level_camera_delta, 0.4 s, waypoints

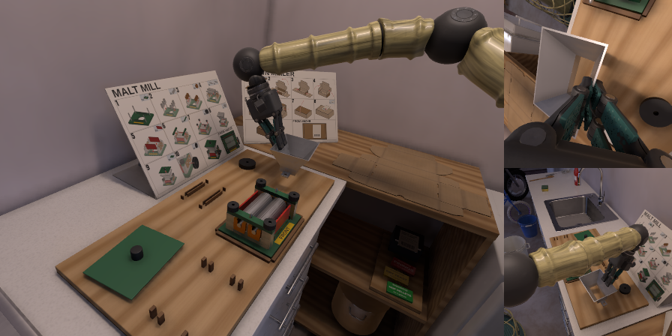R 108 319 717, 46 86 -20, -79 50 36, 2. Base. Camera 1363, 4 50 87, 100 -9 0

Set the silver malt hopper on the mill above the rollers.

R441452370499508499498 B500500500
